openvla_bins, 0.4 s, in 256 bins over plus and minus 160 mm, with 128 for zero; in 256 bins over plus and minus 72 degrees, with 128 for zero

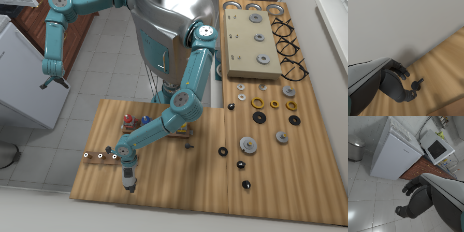R -602 -177 926, 0 43 90, -73 -62 29, 42, tips 15 18 124, 24 75 125, 7 75 125. L -193 291 785, 0 42 91, -7 -90 42, 42, tips 15 -18 124, 24 -75 126, 7 -75 125. Base. Camera 893, 1 -43 -90

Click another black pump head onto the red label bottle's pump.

128 128 128 128 128 128 110 128 128 128 128 128 128 128 128 128 128 140 149 128 128 128 63 128 119 128 128 137 128 128 136 128 128 128 128
